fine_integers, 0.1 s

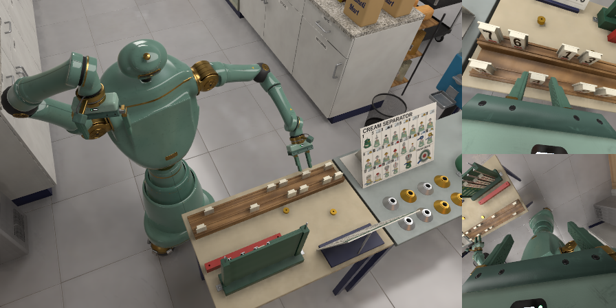R 338 -221 633, 5 -1 -100, -43 -90 -2, 110. L 481 512 65, 70 -12 -70, -17 -99 0, 43. Base. Camera 1067 -273 1364, -51 33 -79, 54 84 0
33795,-22088,63290,-30604,6849,-826,11000,48122,51181,6518,28253,-2433,11875,4259,0,0,0

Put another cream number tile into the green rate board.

33803,-22082,63300,-30605,6853,-830,11000,48182,51153,6519,28254,-2432,11892,4259,-1,-16,-1
